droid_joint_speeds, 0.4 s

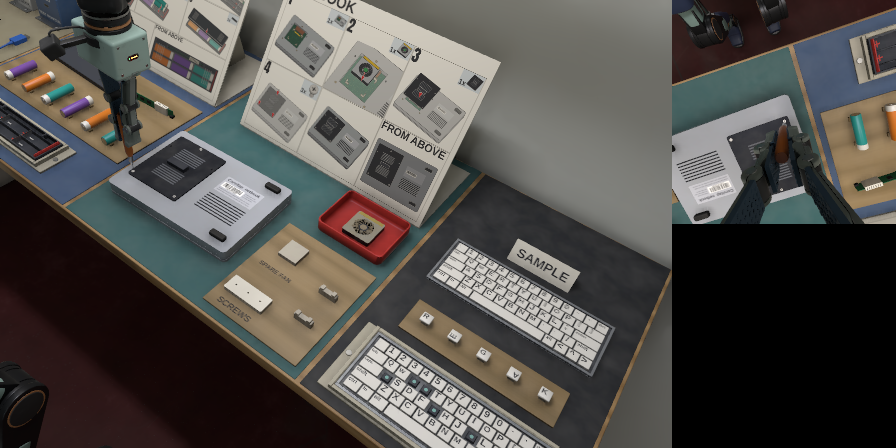R joints 22 35 41 112 -31 47 -140, 462 83 116, -4 -1 -100, 4 100 -1, 11. Torso joints 371. Base. Camera 21 -596 739, 59 35 -73, 59 -80 9

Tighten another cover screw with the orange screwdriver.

[-0.02, 0.04, -0.01, -0.02, -0.01, 0.01, 0.00, 0.96, 0.000, 0.000, 0.000, 0.000]
